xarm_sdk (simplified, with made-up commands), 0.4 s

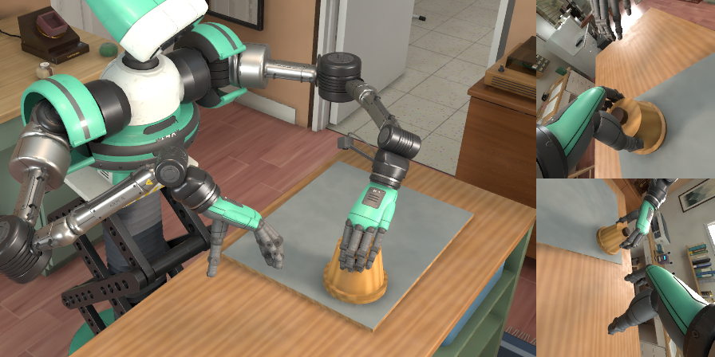R 519 -177 1039, 30 -17 -94, 49 87 1, 93, tips 15 -8 124, 21 98 127, 4 102 125, -12 102 122, -27 100 104. L 587 67 971, 0 -1 -100, -22 98 -1, 83, tips 20 0 125, 20 -98 125, 3 -98 125, -12 -92 121, -28 -94 107. Base. Camera 1216 -888 1877, -56 62 -55, 73 69 3
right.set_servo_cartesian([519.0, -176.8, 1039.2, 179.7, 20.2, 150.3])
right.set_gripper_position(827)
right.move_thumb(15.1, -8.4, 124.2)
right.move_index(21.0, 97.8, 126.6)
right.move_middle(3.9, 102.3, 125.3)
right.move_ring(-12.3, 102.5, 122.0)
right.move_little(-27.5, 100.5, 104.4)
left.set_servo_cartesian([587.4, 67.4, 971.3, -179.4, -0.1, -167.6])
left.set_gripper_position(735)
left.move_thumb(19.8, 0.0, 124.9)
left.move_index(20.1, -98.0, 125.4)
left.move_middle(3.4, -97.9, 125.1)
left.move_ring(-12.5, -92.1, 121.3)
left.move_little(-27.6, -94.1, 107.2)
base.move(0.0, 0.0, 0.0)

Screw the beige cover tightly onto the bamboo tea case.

right.set_servo_cartesian([519.8, -176.5, 1038.9, 179.7, 20.1, 150.3])
right.set_gripper_position(833)
right.move_thumb(15.2, -8.5, 124.3)
right.move_index(21.2, 101.8, 125.9)
right.move_middle(3.9, 102.4, 125.3)
right.move_ring(-12.2, 102.2, 121.9)
right.move_little(-27.6, 101.8, 104.1)
left.set_servo_cartesian([587.0, 70.0, 992.3, -179.3, -0.3, -168.4])
left.set_gripper_position(798)
left.move_thumb(19.2, 5.2, 124.9)
left.move_index(20.2, -101.2, 125.2)
left.move_middle(3.0, -102.3, 125.1)
left.move_ring(-12.6, -96.7, 121.3)
left.move_little(-27.6, -98.3, 105.5)
base.move(0.1, -0.1, 0.0)
